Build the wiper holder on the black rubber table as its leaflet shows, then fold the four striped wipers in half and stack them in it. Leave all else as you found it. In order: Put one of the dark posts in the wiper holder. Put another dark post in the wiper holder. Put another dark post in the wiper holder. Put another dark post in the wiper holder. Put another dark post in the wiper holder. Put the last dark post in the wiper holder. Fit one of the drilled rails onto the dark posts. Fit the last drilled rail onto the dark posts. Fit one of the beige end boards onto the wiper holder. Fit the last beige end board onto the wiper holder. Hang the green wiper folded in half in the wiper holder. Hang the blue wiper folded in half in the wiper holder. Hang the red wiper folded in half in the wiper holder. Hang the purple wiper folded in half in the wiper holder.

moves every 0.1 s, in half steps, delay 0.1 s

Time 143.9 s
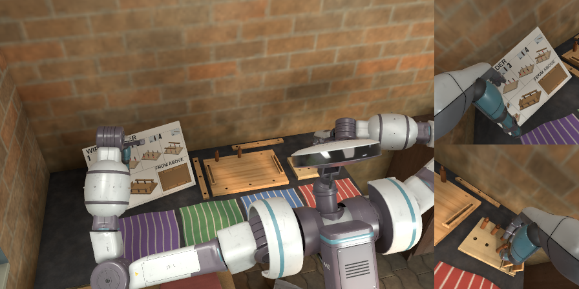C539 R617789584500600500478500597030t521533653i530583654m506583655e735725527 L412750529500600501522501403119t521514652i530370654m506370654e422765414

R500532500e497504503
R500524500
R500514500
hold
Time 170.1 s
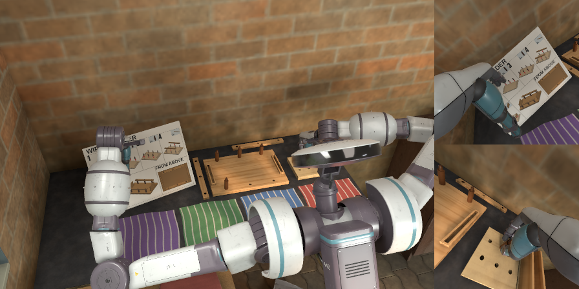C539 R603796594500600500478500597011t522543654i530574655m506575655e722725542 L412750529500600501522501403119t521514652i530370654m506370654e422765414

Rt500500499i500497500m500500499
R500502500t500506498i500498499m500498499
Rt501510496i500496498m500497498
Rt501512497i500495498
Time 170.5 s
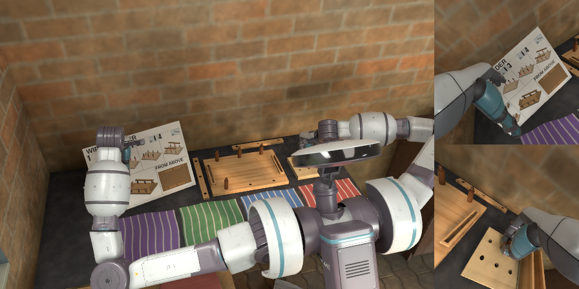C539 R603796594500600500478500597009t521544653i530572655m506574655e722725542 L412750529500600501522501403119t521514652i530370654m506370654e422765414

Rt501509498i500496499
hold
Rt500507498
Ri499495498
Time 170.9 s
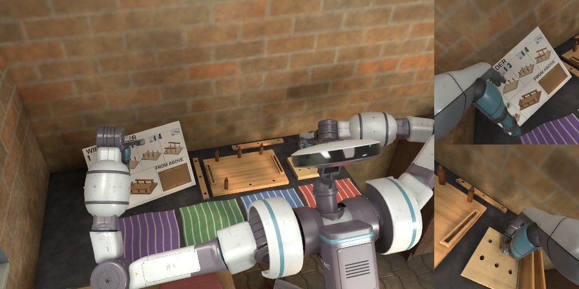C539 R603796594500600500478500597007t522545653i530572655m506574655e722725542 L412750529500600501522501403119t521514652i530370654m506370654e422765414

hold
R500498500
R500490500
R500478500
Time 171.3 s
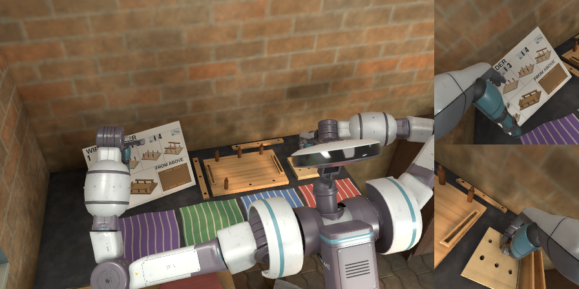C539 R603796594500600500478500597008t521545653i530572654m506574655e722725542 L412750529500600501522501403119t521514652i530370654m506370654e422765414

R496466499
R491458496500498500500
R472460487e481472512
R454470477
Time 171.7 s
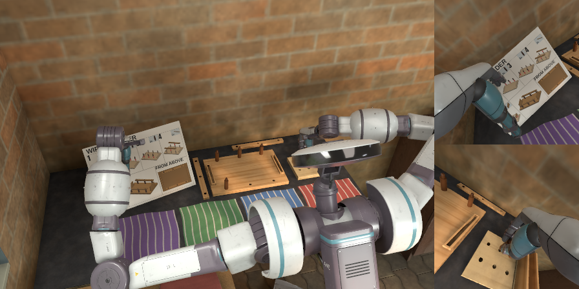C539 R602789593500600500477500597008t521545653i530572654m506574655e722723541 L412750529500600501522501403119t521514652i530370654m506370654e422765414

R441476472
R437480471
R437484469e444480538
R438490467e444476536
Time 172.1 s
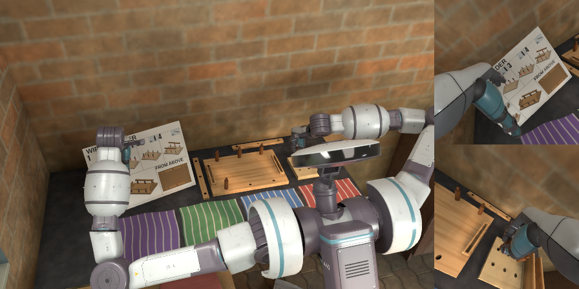C539 R588784587500600500477500597008t521545653i530572654m506574655e711717549 L412750529500600500522500403119t521514652i530370654m506370654e422765414

R438496465e442480536
R439500463e440486535
R437500463e434490536
R439500463e433488534
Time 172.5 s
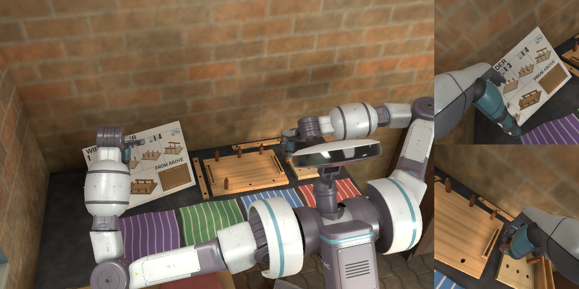C539 R578783580500600500477500597008t521545653i530572654m506574655e701714555 L412750529500600501522501403119t521514652i530370654m506370654e422765414

R436500465e433484532
R438500465e432486529
R437500463e430490529
R437500463e428488526
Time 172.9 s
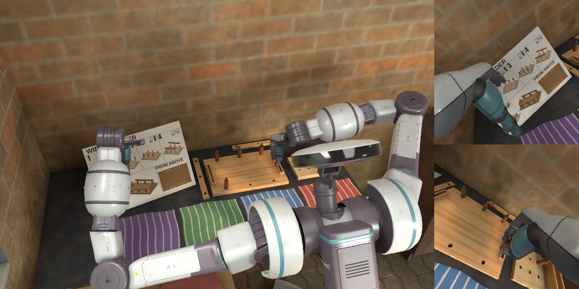C539 R565783573500600500477500597008t521545653i530572654m506574655e687712561 L412750529500600500522500403119t521514652i530370654m506370654e422765414

R437502463
R438502465
R439506463
R439508461e422494517
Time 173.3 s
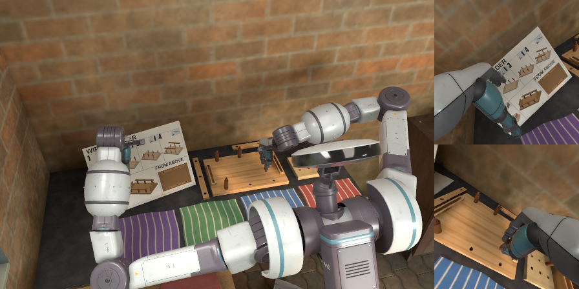C539 R551784564500600500477500597008t521545653i530572654m506574655e668710568 L412750529500600500522500403119t521514652i530370654m506370654e422765414

R440510459e419496514
R443512462e425496511
R452518468
R464522479
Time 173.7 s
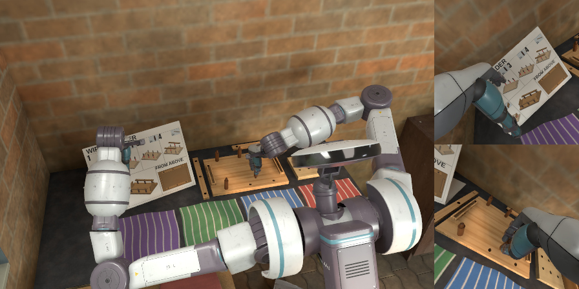C539 R540786557500600500477500597008t521545653i530572654m506574655e656710570 L412750529500600500522500403119t521514652i530370654m506370654e422765414

R478526487
R489524493500500502500
R496514499
hold
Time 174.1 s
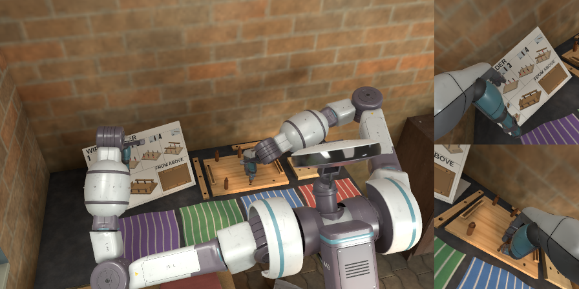C539 R536791555500600500477500597008t521545653i530572654m506574655e648712571 L412750529500600501522501403119t521514652i530370654m506370654e422765414

hold
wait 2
R498502500
R499506498
R499508498
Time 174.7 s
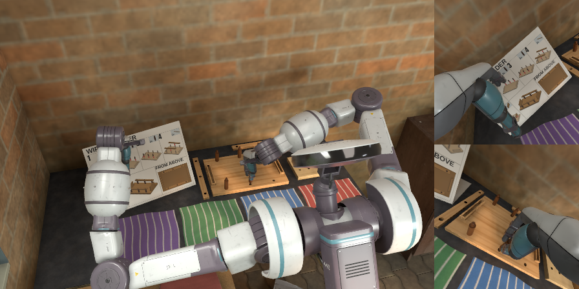C539 R536791555499600500477500597008t521545653i530572654m506574655e648713571 L412750529500600501522501403119t521514652i530370654m506370654e422765414

R498508500
R500508500
R500510500
R500510500e494498499
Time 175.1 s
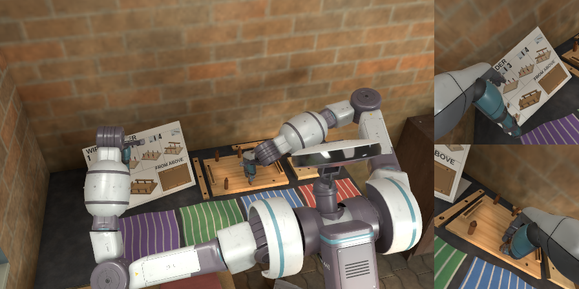C539 R536793555500600500477500597007t521545653i530572654m506574655e648714571 L412750529500600501522501403119t521514652i530370654m506370654e422765414

R500510500
R500510500
R500510500
R500508500
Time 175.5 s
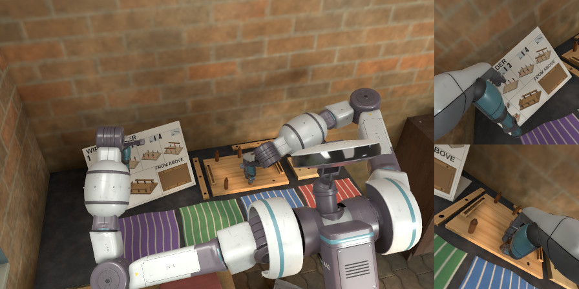C539 R536795555500600500477500597007t521545653i530572654m506574655e647714572 L412750529500600501522501403119t521514652i530370654m506370654e422765414

R500506500
R500506500
R500506500
R500500500t502509497m500495498
Rt502510497i500495498
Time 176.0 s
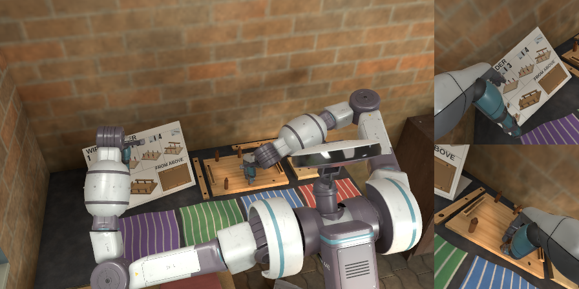C539 R536796555499600500477500597007t521545653i530572654m506574654e647716572 L412750529500600501522501403119t521514652i530370654m506370654e422765414

hold
hold
Rt501510497
hold
Rt500509497
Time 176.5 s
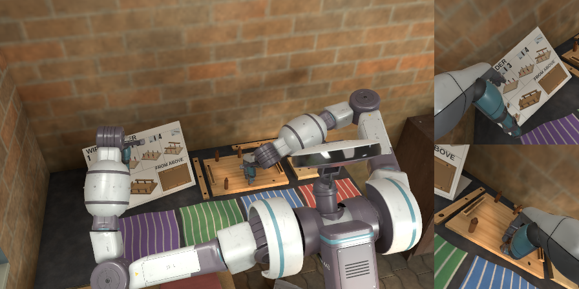C539 R536796555500600500477500597007t522545653i530572654m505573654e647716572 L412750529500600501522501403119t521514652i530370654m506370654e422765414

Rt500504499i500498499m500498499
Rt500499500i500501500m500501500
hold
Rt500499500i500501500m500501500
Ri500501500m500501500
Rt500499500i500502500m500502500
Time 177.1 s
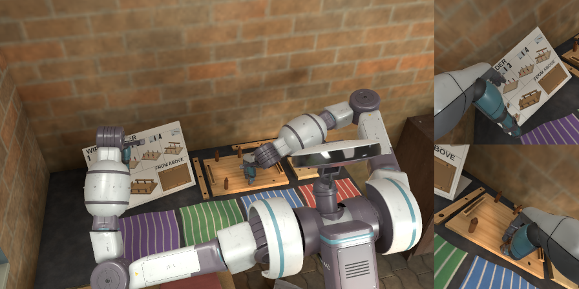C539 R536796555500600500477500597010t522544653i530573654m505575655e647715572 L412750529500600501522501403119t521514652i530370654m506370654e422765414

Rt500494500i500506500m500506500
Rt500489500i500510501m500509500
hold
Rt500494500i500504500m501503500
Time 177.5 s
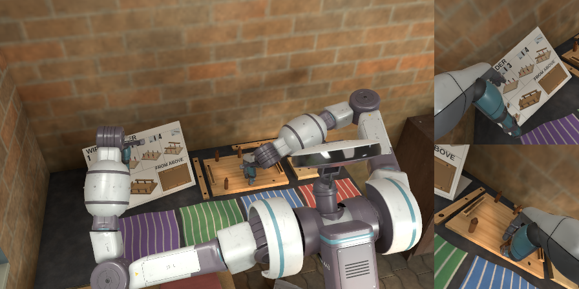C539 R536796555500600500477500597020t522539653i530579654m505580654e647716572 L412750529500600501522501403119t521514652i530370654m506370654e422765414

hold
hold
hold
R500490500
R500480500
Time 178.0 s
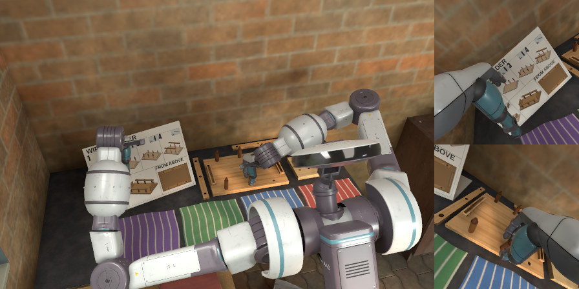C539 R536796555500600500477500597030t521533653i530583654m506583654e647716572 L412750529500600501522501403119t521514652i530370654m506370654e422765414

R500464500500500498500
R502454500
R513448507e519468490
R525450514e540466489
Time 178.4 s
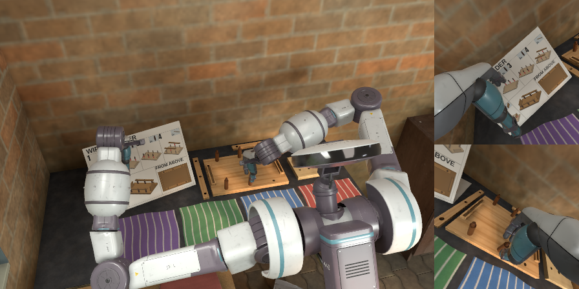C539 R536790555500600500477500597030t521533653i530583654m506583654e648712571 L412750529500600501522501403119t521514652i530370654m506370654e422765414

R540456522
R549464526
R557478530
R560488532e575500485
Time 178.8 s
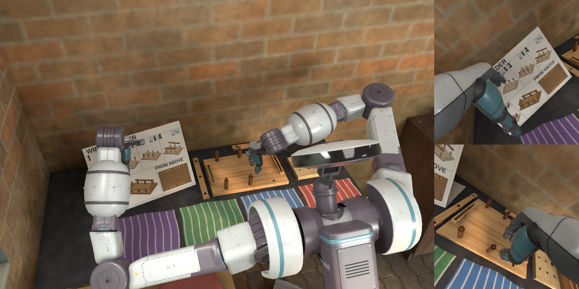C539 R543781558500600500477500597030t522533653i530583654m506583654e658707569 L412750529500600501522501403119t521514652i530370654m506370654e422765414

R562496533e578504483
R562500533e576504481
R562502533
R562502533
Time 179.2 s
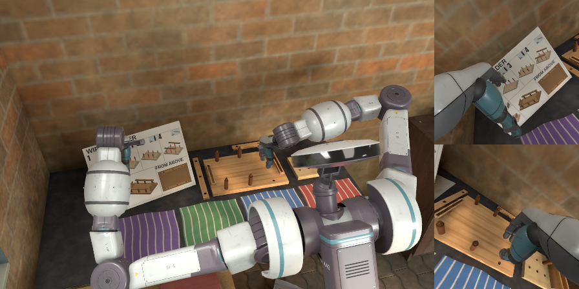C539 R555779565500600500477500597030t522533653i530583654m506583654e674708565 L412750529500600501522501403119t521514652i530370654m506370654e422766414

R562502533
R562502533e572508472
R562500533
R562500533
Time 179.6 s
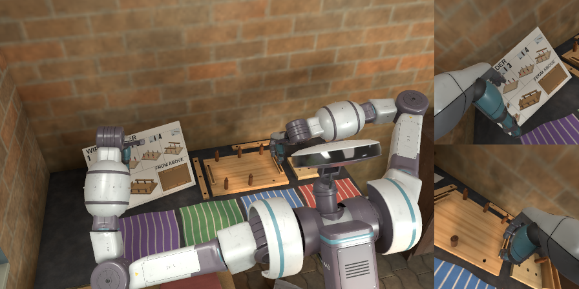C539 R568780572500600500477500597030t521533653i530583654m506583654e689711561 L412750529500600501522501403119t521514652i530370654m506370654e422766414

R562502533
R562502535e563512465
R562502533
R560500532
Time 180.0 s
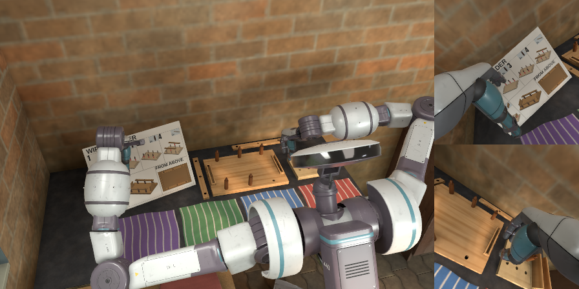C539 R580780579500600500477500597030t522533653i530583654m506583654e703714554 L412750529500600501522501403119t521514652i530370654m506370654e422766414

R562502533
R562500535e554516461
R562502533e555514459
R560500532e548510460
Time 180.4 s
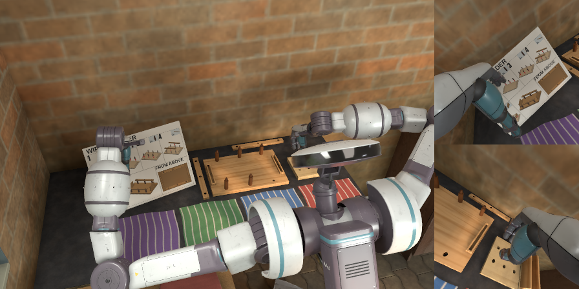C539 R595780586500600500477500597030t522533653i530583654m506583654e718718544 L412750529500600501522501403119t521514652i530370654m506370654e422765414

R562500533e546514459
R560502532e544518461
R559508530e542520462
R553516527e537516465
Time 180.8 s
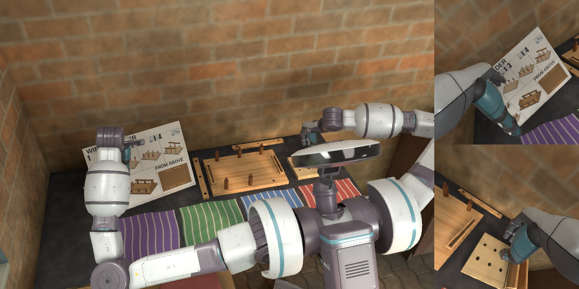C539 R605780592500600500477500597030t522533653i530583654m506583654e725720538 L412750529500600501522501403119t521514652i530370654m506370654e422766414

R539534519
R521554509
R508562502
R502556500
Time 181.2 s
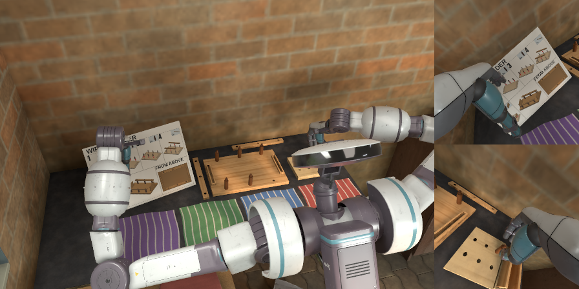C539 R614788596500600500477500597030t522533653i530583654m506583654e730726533 L412750529500600501522501403119t521514652i530370654m506370654e422765414

R500540500
R500528500
R500516500
hold
